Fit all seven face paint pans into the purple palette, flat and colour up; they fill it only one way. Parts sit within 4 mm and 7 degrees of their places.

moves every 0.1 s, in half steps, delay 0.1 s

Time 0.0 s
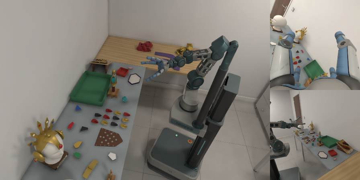C541 R535706541408507461462506592160t500407658i593500658m500593658r407500658e664685580

hold
Rt500508504i496500502m500496502r504500502
Rt500540511i480500508m500480508r520500508
Rt500574507i455500511m500456511r545500511
Rt500595488i444500508m500444508r556500508
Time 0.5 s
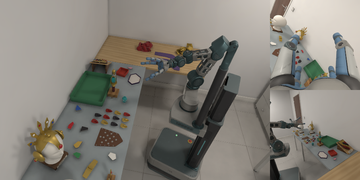C541 R535706541408507461462506592130t500433667i582500663m500582663r418500663e664685580

Rt500581474i451500502m500451502r549500502
Rt500546478m500470499r529500499
Ri493500500m500493500r507500500
Rt500507495i498500500m500497499r502500499
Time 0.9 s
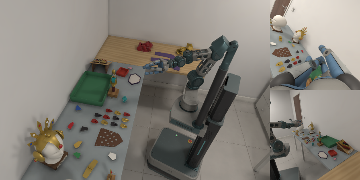C541 R535706541408507461462506592000t500521648i528500668m500533669r471500668e664685580

Rt500499500i495500493m500485492r506500493
Rt500490506i491500477m500484477r509500477
Rt500484508i492500462m500489461r508500463
Rt500482508i497500466m500493462r502500467
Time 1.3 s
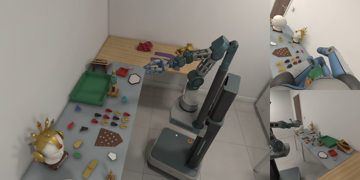C541 R535706541408507461462506592000t500519649i520500656m500529660r480500655e664685580

Rt500485506i502500477m500491471r498500477
Ri502500492m500500490r497500492
Rt500494502i503500496m500500495r498500496
Ri501500497m500498499r499500497
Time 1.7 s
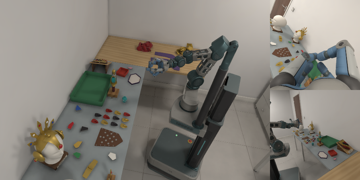C541 R535706541408507461462506592000t500503655i520500627m500522628r479500628e664685580

Rt500488501m500494503r500500497
Rt500488500m500494502
Rt500489500m500495503
Rt500489499m500499504
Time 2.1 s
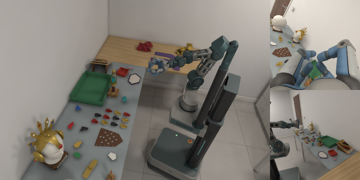C541 R535706541408507461462506592008t500490657i521500625m500517629r479500625e664685580

Rt500489498m500501505
Rt500486499m500502505
Rt500482501m500503505
Rt500481502m500503505
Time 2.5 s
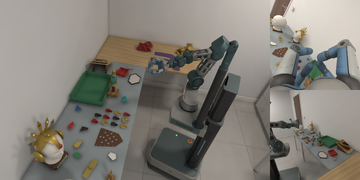C541 R535706541408507461462506592024t500475656i521500625m500518635r479500625e664685580

Rm500503505
Rm500503505
Rm500503505
Rm500504505
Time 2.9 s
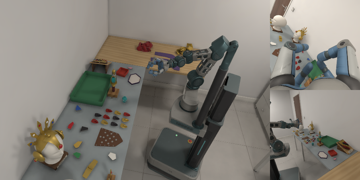C541 R535706541408507461462506592043t500459657i521500625m500522641r479500625e664685580

Rm500504505
R500498500m500504505
R500488500m500505505e500488500
R500472500m500505504e500470500
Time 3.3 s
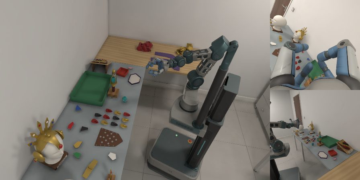C541 R535706541408507461462506592049t500459657i521500625m500527647r479500625e664685580

R500458500m500505504e500458500
R500458500m500505504e500456500
R500466500m500505504e500462500
R500482500m500505504e498478501
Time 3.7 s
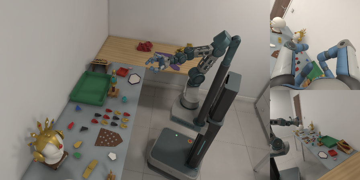C541 R535697541408507461462506592055t500459657i521500625m500533652r479500625e664678580

Rm500505504
Rm500506503
Rm500504502
hold
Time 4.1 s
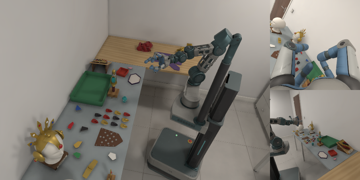C541 R535696541408507461462506592062t500459657i521500625m500540657r479500625e664675580

hold
B500500503
B500500514
B500500532
R499500498 B500500549
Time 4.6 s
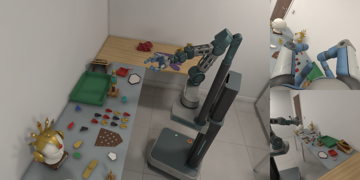C541 R535696539409507459459506591063t500459657i521500625m500541657r479500625e663675581

B500500560
R499500498 B500500564
B500500561
B500500551
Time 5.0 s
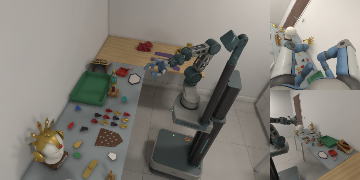C541 R536696519418507443443506582063t500459657i521500625m500541657r479500625e654675584

B500500537
B500500519
R501500502 B503500504
B511500498
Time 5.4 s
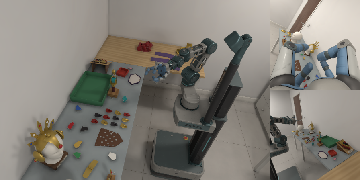C541 R537696508424507436436506576063t500459657i521500625m500541657r479500625e648675585

B523500498
B534500500
B543500500
R498500501 B551500501
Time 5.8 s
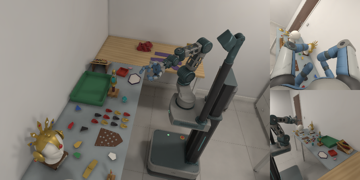C541 R526696511424507436436506577063t500459657i521500625m500541657r479500625e639675586

B557500501
B562500501
B564500501
B565500501
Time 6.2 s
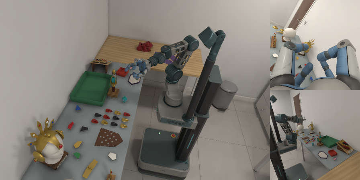C541 R501696515424507436436506577063t500459657i521500625m500541657r479500625e615675590

B563500500
B560500500
B554500500
B547500501
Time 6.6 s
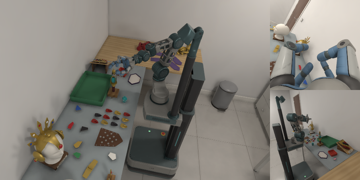C541 R473696520424507435436506576063t500459657i521500625m500541657r479500625e587675595

B538500500
B528500500
B517500500
hold
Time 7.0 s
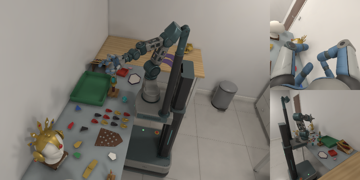C541 R458696523424507435436506576063t500459657i521500625m500541657r479500625e570675598

hold
R502502499502500499500 B500500500
R496518499507500496500
R491538498516498489500
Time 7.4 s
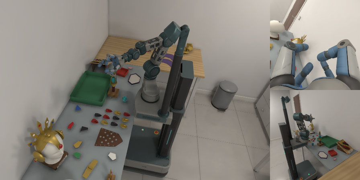C541 R458697523424508435436506576063t500459657i521500625m500541657r479500625e568675599

R492556494533496478500
R488568493548496465500
R485570490558498456500
R485566490563498452500
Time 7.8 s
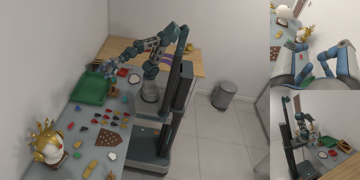C541 R455710522430539440434498575063t500459657i521500625m500541657r479500625e563674598

R485564490567498451500
R482564489566498449500
R479568485567496451500
R478578483562494457500
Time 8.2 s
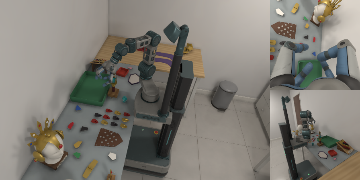C541 R452724520453582468430487570063t500459657i521500625m500541657r479500625e541671591

R475598480545488474500
R472618481523482493500
R467626487511480501500
R460626485507478504500
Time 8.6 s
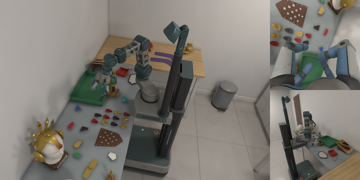C541 R448746517468594489421480558063t500459657i521500625m500541657r479500625e521673574

R450624477506478505500e447530453
R442618473506478505500e439540449
R433610472504478505500
R423602464501476504500
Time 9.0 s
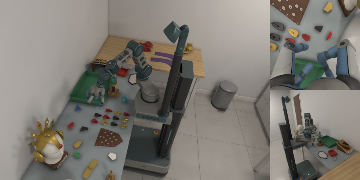C541 R437771512468594489413475543063t500459657i521500625m500541657r479500625e509679564

R410590462484474503500
R399576461468470499500
R393556462464472490500
R393540461470472482500
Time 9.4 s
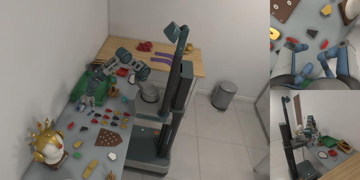C541 R418789503473592472406481528063t500459657i521500625m500541657r479500625e490691557

R403530462482476480500
R420524469491480482500
R443524475496484487500
R462526484502488491500
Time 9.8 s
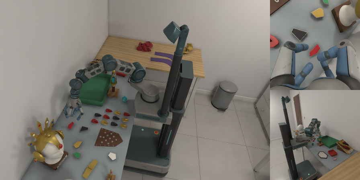C541 R400795495492591460401497514063t500459657i521500625m500541657r479500625e464707554

R483516492501494496500
R495504497
hold
hold
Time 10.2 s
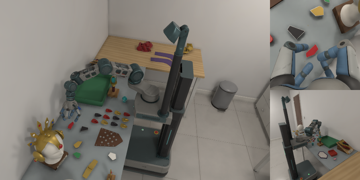C541 R397798494496592460400500510063t500459657i521500625m500541657r479500625e457713551

hold
hold
R498518499e496518499
R494536495
R496544493
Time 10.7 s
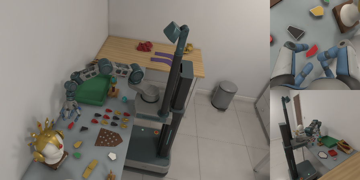C541 R397799494496592460400500510063t500459657i521500625m500541657r479500625e456714551

R496540493
R499534496500502500500
R498528501
R500522500
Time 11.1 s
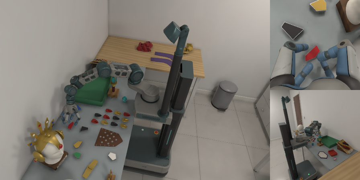C541 R396808492496592460401500510063t500459657i521500625m500541657r479500625e455719549

R500520500
R500518500
R500512500
R500506500
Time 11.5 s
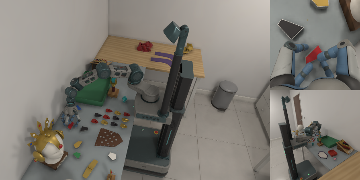C541 R396813492496592460401500511063t500459657i521500625m500541657r479500625e454722549

hold
hold
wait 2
Rt500516501m500493502
hold
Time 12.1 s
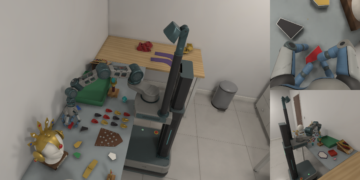C541 R396813492496592460401500511063t500459657i521500625m500541657r479500625e454722548

Rt500515500m500492501
Rt500508499m500491501
Rt500504499m500491501
Rm500491500
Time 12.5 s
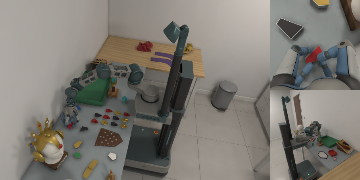C541 R396813492496592460401500511037t500477658i521500625m500533659r479500625e454722549

Rm500489498
Rm500491498
hold
hold
